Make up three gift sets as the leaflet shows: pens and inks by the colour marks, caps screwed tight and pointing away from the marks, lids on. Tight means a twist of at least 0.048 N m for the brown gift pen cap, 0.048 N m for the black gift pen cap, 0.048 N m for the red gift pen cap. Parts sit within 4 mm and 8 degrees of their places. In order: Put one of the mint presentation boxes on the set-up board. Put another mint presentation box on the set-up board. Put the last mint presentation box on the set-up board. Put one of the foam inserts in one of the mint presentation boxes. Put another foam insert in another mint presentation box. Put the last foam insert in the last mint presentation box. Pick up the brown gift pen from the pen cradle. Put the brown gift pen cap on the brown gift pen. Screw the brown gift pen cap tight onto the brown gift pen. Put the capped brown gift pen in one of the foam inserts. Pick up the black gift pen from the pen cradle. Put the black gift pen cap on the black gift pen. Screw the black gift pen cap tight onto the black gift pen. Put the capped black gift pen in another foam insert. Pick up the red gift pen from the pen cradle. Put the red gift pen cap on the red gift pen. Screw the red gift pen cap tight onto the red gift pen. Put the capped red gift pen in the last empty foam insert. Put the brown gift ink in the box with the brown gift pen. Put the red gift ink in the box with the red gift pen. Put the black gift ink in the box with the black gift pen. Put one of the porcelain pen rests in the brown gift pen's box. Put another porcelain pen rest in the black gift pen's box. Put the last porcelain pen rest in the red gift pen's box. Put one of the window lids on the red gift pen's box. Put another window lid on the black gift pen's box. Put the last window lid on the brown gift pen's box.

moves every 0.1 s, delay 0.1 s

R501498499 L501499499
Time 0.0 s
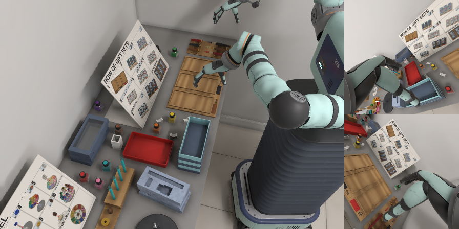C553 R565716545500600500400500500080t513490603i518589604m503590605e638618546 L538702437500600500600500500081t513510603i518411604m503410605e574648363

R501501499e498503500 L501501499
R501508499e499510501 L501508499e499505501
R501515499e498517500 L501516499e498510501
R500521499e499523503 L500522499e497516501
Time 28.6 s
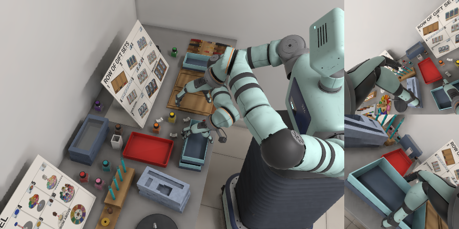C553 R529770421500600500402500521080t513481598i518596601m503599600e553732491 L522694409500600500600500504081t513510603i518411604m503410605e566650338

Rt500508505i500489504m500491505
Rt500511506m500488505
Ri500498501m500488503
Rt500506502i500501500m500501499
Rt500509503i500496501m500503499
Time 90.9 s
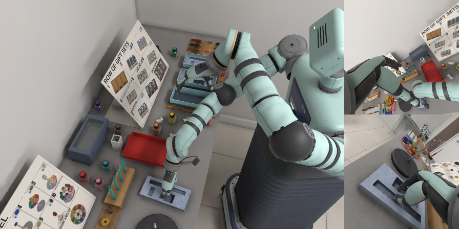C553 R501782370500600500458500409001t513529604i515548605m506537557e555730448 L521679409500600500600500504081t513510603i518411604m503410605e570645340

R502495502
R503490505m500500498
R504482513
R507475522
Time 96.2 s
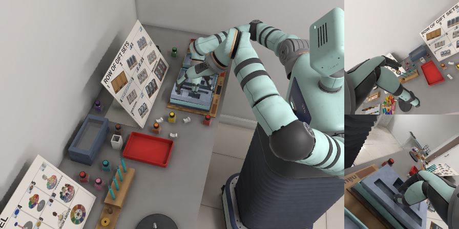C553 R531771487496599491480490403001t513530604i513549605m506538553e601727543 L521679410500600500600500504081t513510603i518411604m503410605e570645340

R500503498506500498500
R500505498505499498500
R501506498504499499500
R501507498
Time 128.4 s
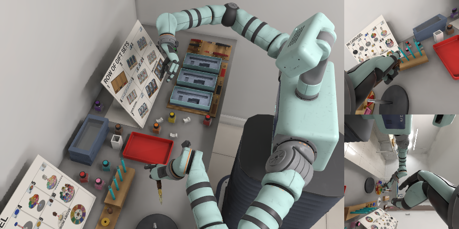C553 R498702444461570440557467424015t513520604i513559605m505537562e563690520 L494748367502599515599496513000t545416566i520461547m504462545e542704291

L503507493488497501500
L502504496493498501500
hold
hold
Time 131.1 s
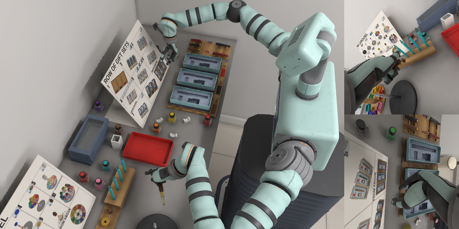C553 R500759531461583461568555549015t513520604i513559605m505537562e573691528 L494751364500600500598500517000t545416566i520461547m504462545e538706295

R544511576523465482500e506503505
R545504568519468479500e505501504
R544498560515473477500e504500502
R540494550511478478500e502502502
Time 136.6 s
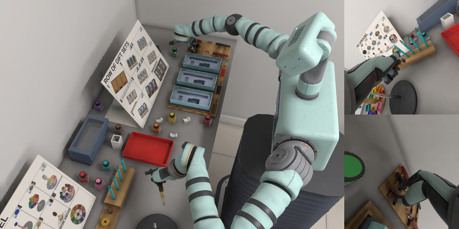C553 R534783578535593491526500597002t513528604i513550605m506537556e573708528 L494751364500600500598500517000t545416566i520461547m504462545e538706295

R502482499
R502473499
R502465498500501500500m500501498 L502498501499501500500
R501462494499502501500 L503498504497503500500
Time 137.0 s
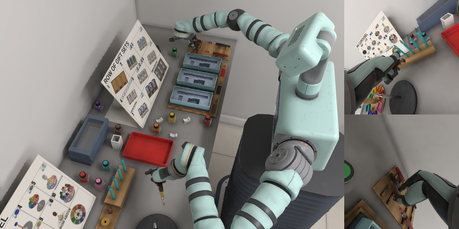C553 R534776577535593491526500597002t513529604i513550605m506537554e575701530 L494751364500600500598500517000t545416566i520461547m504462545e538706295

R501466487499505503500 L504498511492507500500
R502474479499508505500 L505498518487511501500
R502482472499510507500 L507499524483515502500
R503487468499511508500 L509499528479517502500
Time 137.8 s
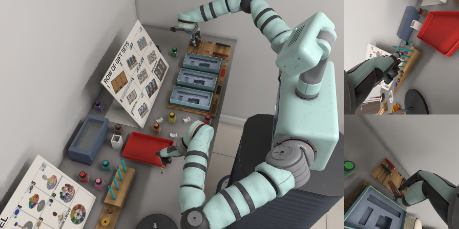C553 R534758557513598484547508588003t513529604i513550605m506538552e587684535 L499751380489590458598503479000t545416566i520461547m504462545e520710319

R502490464498513509500 L511499529478519502500e481469554
R502490464498512509500e508500503 L511499528478518501500e486468555
R502490464498512509500 L511499528479518501500e492469556
R502490464498512509500 L512500528479518501500e498472557
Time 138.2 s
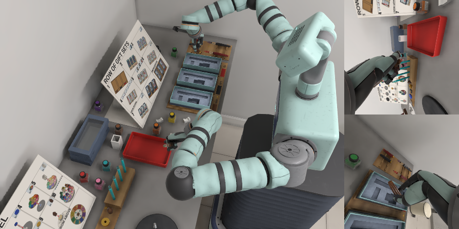C553 R534754540494598481561519577003t513529604i513550605m506538552e593682537 L503751394468568434586492450000t545416566i520461547m504462545e511692349

R502490464498512509500 L511500527479518501500e503478554
R502490463498512509500 L511500526479518501500e507485550
R502491463499512509500 L511500526478518501500e509493545
R502490463499512509500 L511500526478518501500e511497541
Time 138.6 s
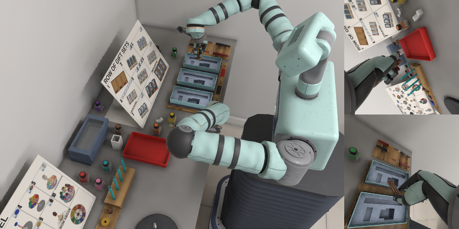C553 R534751527479596482570528566003t513529604i513550605m506538552e595682537 L506751405449546427572477435000t545416566i520461547m504462545e513685367

R502490463498512509500 L511501525479518500500e512501536
R502491463498512509500 L511501525479518501500e509508528
R501491462498512509500 L511500525479518501500e510509526
R501491462498512509500 L510500524479519501500e511506524
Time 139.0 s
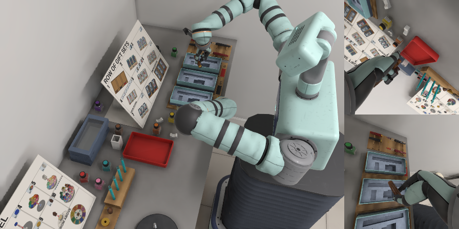C553 R534746509461591487576540551003t513529604i513550605m506538552e594682537 L511751418426517434552451430000t545416566i520461547m504462545e519685387

R502490463498512509500 L510500524479519501500e509510519
R502490463498512509500 L510500523478518501500e505516512
R501491462498512509500 L510500523478519502500e503519508
R501491462498511509500 L509499523479519502500
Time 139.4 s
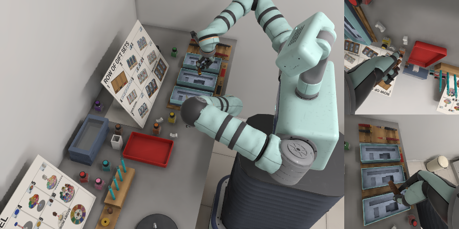C553 R534742494446584494578552536003t513529604i513550605m506538552e588683535 L514750430411496455534429438000t545416566i520461547m504462545e523690394

R501492465499511508500 L509499522480518501500
R501492468499510508500 L508499520481516501500
R501493475499507506500 L506499515485512501500
R502495484499505504500 L505498509491508501500
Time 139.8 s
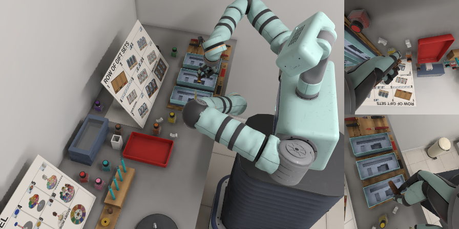C553 R534739481437577502575561524003t513529604i513550605m506538552e581685532 L517750440403485480523415453000t545416566i520461547m504462545e524695396

R501497492 L503499503496505501500
L502499500
hold
hold
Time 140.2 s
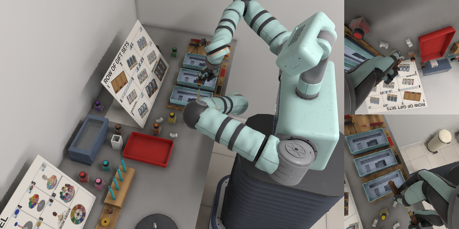C553 R534738477434575504574564520003t513529604i513550605m506538552e578685531 L518750443402483489520411459000t545416566i520461547m504462545e524696397

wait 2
L501498497
L500498497
hold
L501499498
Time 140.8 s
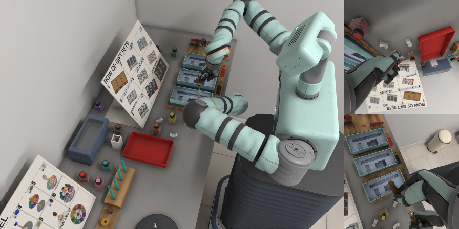C553 R534738477434575504574564520003t513529604i513550605m506538552e578685531 L518750443402483489520411459000t545416566i520461547m504462545e524696397

hold
hold
R502498497
R502497495501501500500
R502497494
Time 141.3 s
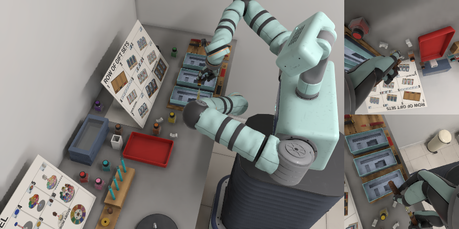C553 R534738476434575505574564520003t513529604i513550605m506538552e577685530 L518750442402483489520411459000t545416566i520461547m504462545e524696397

R502498493501501501500
R501499493
R500500493
R500502490 L501498499
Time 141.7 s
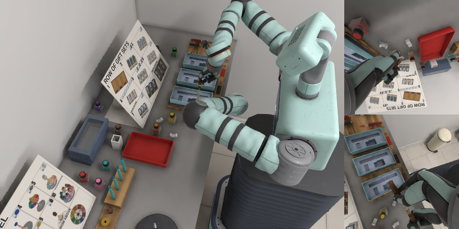C553 R534738474434575506574564520003t513529604i513550605m506538552e575685529 L518750442402483489520411459000t545416566i520461547m504462545e524696397

R499504487
R499505485
R499505484
R499505485
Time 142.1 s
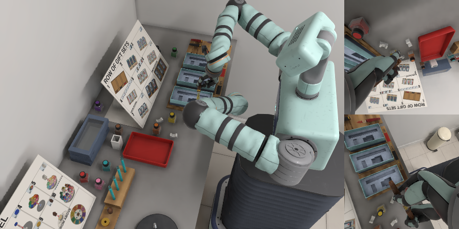C553 R533741469434575506574564520003t513529604i513550605m506538552e570687526 L518750442402483489520411459000t545416566i520461547m504462545e524696397

R500504486
R500503488
R500502490
R500502491
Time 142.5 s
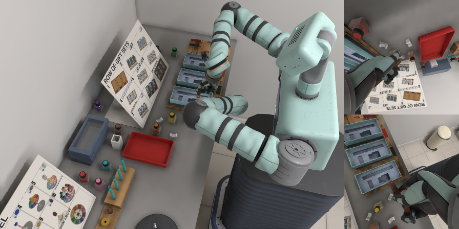C553 R533743463434575506574564520003t513529604i513550605m506538552e564690521 L518750442402483489520411459000t545416565i520461547m504462545e524696397

R500502492
R500501494499500499500
R500499496499502496500
R498498497498507486500
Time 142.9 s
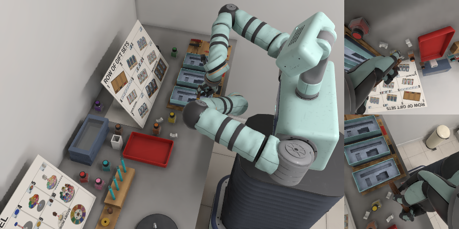C553 R532744461435576506575563519003t514529604i513550605m506538552e563691520 L518750442402483489520411459000t545416565i520461547m504462545e524696397

R496497497497511476500
R495496498496514469500
R495496498496516466500
R495497498496516466500 Lt501501500
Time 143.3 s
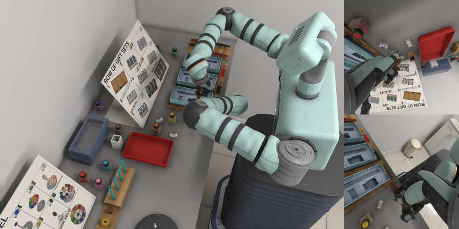C553 R532744461470595510595530501003t513529604i513550605m506538552e559691516 L518750442402483489520411459000t545416565i520461547m504462545e524696397

R495498499496516467500 Lt502501500
R495499500497514472500
R496499499498510479500 Lt504502501
R499499499499506488500 Lt506503501
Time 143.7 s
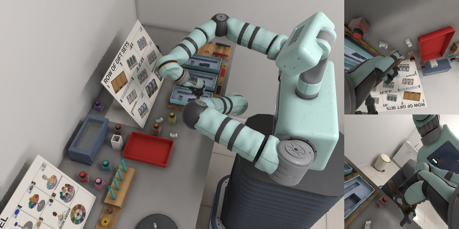C553 R531744461519598506596483479003t513529604i513550605m506538552e553693508 L518750442402483489520411459000t547416565i520461547m504462545e524696397

Lt507503502
hold
hold
Rt501509498i501491497
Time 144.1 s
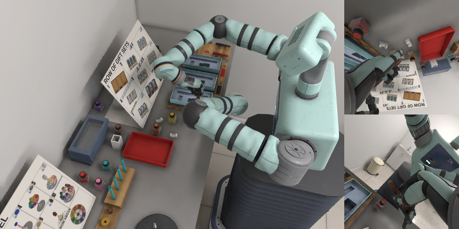C553 R531744461525597504594476475003t513529604i513550605m506538552e552694506 L518750442402483489520411459000t555419567i520461547m504462545e524696397

Rt500503499i500497499
Rt500499500i500501500
Rt500499500i500501500
Rt500498500i500502500
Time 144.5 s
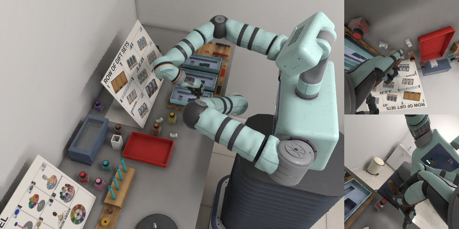C553 R531744461525597504594477475005t513527605i513552606m506538552e552694506 L518750442402483489520411459000t555419567i520461547m504462545e524696397

Rt500498500i500502500
Rt500494500i500506500m500500501
Rt500494500m500497503
Rm500499503
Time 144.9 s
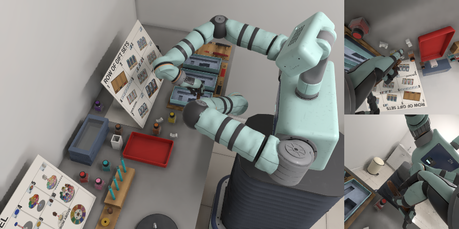C553 R531744461525597504594477475010t513524605i513556606m506538553e552694506 L518750442402483489520411459000t555420567i520461547m504462545e524696397

Rm500499507
hold
Rm500500505
R501497499
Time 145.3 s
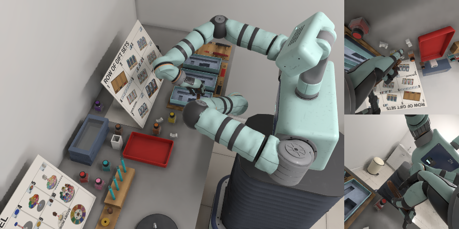C553 R531744461525597504594477475014t513520604i513558606m506536560e552694506 L518750442402483489520411459000t555420567i520461547m504462545e524696397

R500492498m500500502
R498486498
R497484498
R497484498
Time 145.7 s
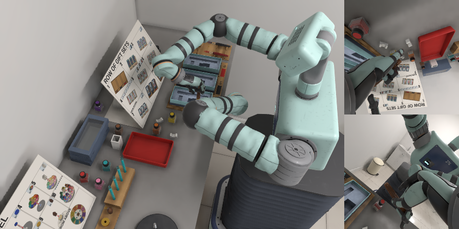C553 R530740461525597504594477475014t513520604i513558606m506536562e552692505 L518750442402483489520411459000t555419567i520461547m504462545e524696397

R499490498
hold
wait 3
Rt500499500i500502500m500500501
Rt500493501i501509501m499501508
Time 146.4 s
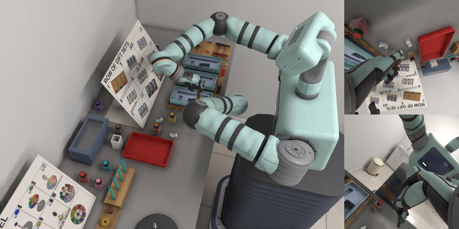C553 R529737460525597504594477475014t513520604i513559606m506536562e551689504 L518750442402483489520411459000t555419567i520461547m504462545e524696397

Rt500482501i503519501m498512529
Rt500475500i505523500m499534540
Rt500476498i505519498m500546534
Ri505513497m501541515
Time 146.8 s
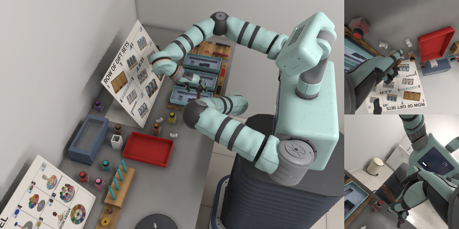C553 R529737460525597504594477475054t513501606i517580607m504555598e551689504 L518750442402483489520411459000t555419567i520461547m504462545e524696397

Rm501525502
Rt500497499m501512499
hold
R502499500498500501500t500505501i500497500m500493500e501506503 L501499499500500499500
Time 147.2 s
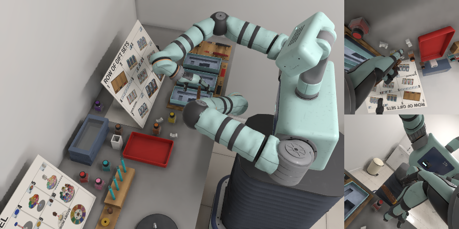C553 R529737460525597504594477475080t513490603i520585605m505589605e551689504 L518750442402483489520411459000t554419567i520461547m504462545e524696397

R502500500493501502500t500511501i500491500m500488500 L501499499500501497500
R502500500493502501500t500515501i500491500m500488500 L501499499500502497500
R502499500496501500500m500490500e502495502
R501499499t500504500i500495499m500495500e500488498
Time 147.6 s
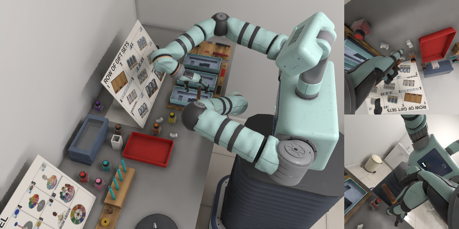C553 R529738461524597496594476476062t513502605i520576606m505577605e553692507 L518751443401486491517410459000t554419567i520461547m504462545e523696395

R502500500492502503500t500505500i500491499m500491500e505497508 L501499499500501497500
R503503502482505505500t500505500i500491500m500495500 L500500500499503492500
R503504504475506506500i500496500m500495500 L500501501498504490500
R503506505473506506500t500504500i500498500m500496500 L500502501499505489500
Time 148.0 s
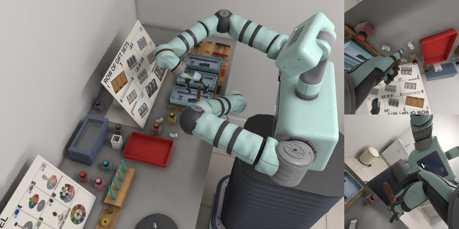C553 R529739461518596477594476476048t513508605i520567606m505569605e556692512 L518751443400494493508409459000t554419567i520461547m504462545e521697393

R504506505473507506500t500504500i500499500 L500502501499505489500
R504506504473507506500t500501500i500498500m500499500 L500502500499505489500
R504507503473507507500t500507499i500495499m500497499 L500501500499505489500
R504507502473507507500t500502500i500499500m500499500 L500502500499505489500
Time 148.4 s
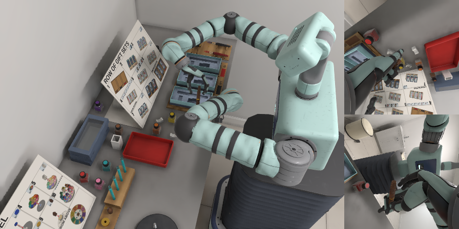C553 R530742462505579439594476476042t513511605i520565606m505566605e567703524 L518753444401511501490408461000t554419567i520461547m504462545e518698386

R504507503473506507500i500501500 L500502500499505489500
R504507503474505508500m500501500 L501502500499505489500
R503506501480499514500 L501502500499505489500
R502504500488492524500 L501501500499505489500
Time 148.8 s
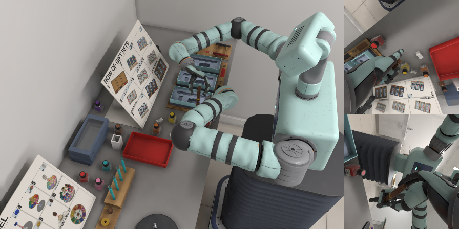C553 R531745463491549413595480478039t513513605i520565605m505565605e578714530 L518756445404527508471411465000t554419567i520461547m504462545e515699379

R502501499496486534500 L501501499499505489500
R502499498503482541500 L501502500499505489500
R501498499506480544500 L501502500499505489500
R501498499506480545500 L502502500499505489500
